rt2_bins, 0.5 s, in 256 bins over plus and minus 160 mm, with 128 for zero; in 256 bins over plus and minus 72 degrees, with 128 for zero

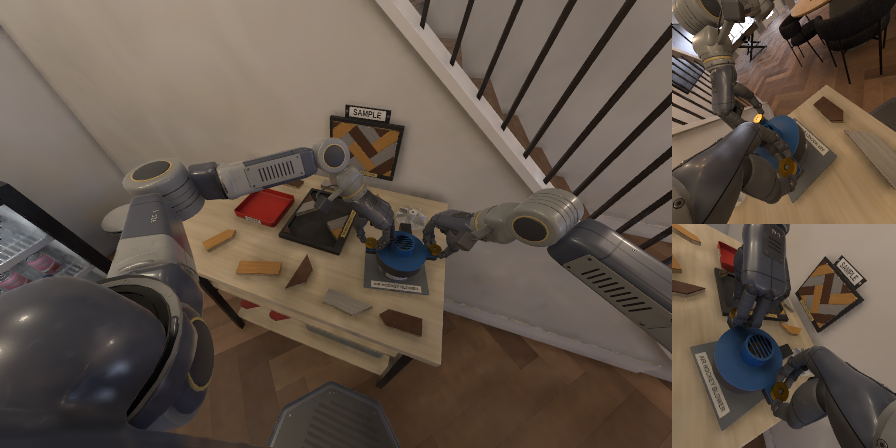R 501 -88 116, 0 0 -100, 73 68 0, 22, tips 14 28 124, 24 64 126, 6 64 125, -10 40 61, -21 40 55. L 467 66 116, 1 0 -100, 1 100 0, 22, tips 15 -29 124, 24 -66 125, 6 -66 125, -9 -40 60, -21 -40 54. Base. Head 20 47. Camera 109 27 557, 64 23 -73, 34 -94 0

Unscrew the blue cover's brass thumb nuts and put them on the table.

0 128 128 128 128 127 203 237 128 128 128 128 128 128 128 128 128 128 129 126 128 129 126 128 128 128 128 128 203 236 129 126 127 128 129 127 128 129 127 127 127 127 128 127 126 128 128 128 128 128
